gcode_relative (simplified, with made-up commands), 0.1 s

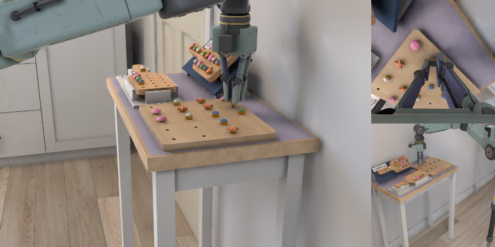R 738 212 31, 1 0 -100, 73 -69 0, 12. Camera 412 -730 317, 21 92 -34, 97 -23 0

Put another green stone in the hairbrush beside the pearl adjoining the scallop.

G91 G1 X-4.5 Y6.1 Z12.3 A0.0 B0.0 C0.0 S0.0
